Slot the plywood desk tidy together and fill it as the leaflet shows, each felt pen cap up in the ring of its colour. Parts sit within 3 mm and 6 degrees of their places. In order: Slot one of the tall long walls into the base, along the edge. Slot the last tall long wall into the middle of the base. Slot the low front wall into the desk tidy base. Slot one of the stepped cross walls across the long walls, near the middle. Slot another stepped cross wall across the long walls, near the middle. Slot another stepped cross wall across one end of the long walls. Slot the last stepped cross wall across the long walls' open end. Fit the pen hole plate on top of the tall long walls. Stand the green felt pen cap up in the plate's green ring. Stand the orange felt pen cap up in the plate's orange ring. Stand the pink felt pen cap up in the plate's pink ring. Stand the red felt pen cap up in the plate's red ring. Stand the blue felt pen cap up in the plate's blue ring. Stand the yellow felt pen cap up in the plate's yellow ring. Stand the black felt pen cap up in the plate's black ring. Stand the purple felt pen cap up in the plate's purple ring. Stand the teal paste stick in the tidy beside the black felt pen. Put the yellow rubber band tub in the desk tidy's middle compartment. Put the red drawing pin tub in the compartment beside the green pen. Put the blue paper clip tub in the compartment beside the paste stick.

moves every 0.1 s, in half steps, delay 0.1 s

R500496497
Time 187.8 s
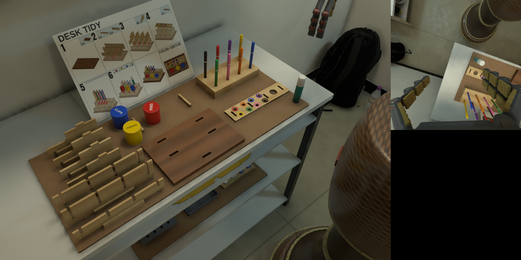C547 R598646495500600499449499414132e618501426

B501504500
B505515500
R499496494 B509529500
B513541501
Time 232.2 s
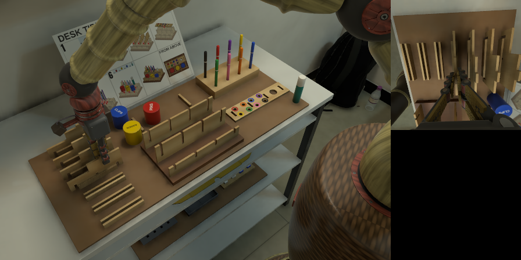C547 R434687396499600500439500579005e508545373

R515418507502490501500
R532420518502472501500
R553436527502456501500
R563446536503446503500
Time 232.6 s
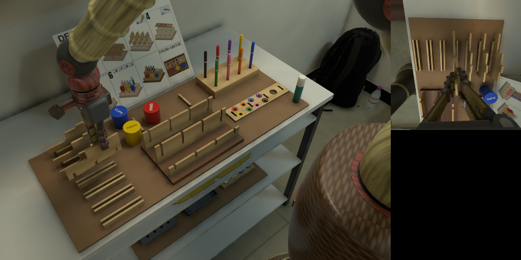C547 R437672398498600501431498572005e514533372

R566448539505442504500
R568452537503440503500
R566454536502440504500
R566466536502442504500
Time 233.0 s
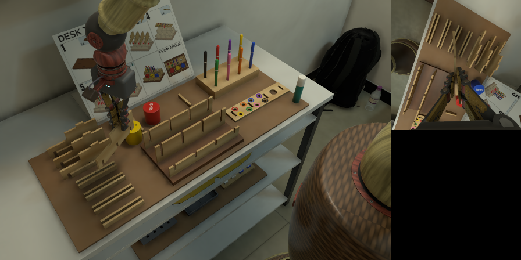C547 R451662406494600502407493537005e526521374

R568480537502442504500
R568490537500440503500
R568494537499440504500
R568496537499440504500
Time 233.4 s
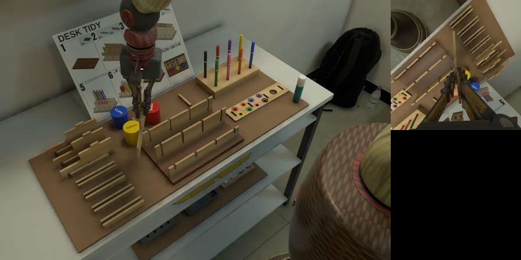C547 R465657414490599499401489494005e537514378

R566494536499442504500
R563494531499448504500
R553494527499454504500
R536496519499468502500
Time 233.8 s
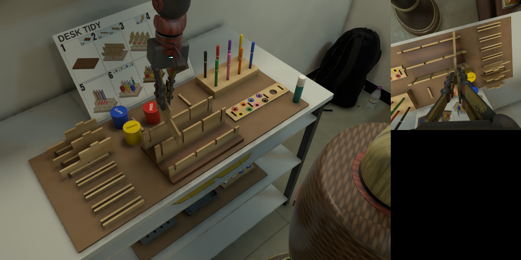C547 R478657421487599492413485454005e545512383

R522498511500480500500
R510498503
hold
hold
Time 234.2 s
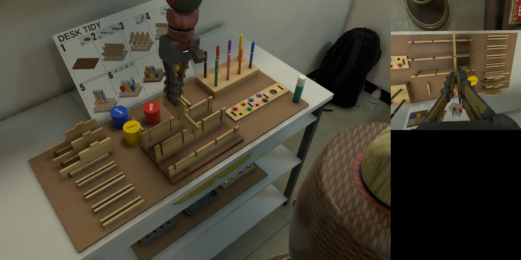C547 R484657424487599490422484440005e548512385

hold
R503496500
hold
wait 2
R501524498500498500500
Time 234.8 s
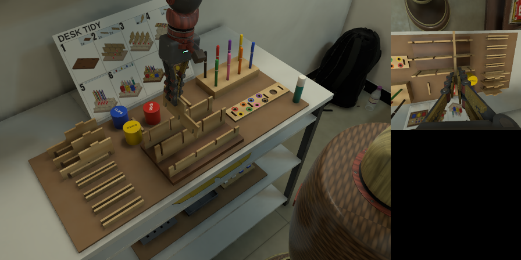C547 R484657424488599490422484440005e548512385

R498548499
R498550499498498499500
R500532500
R504520498
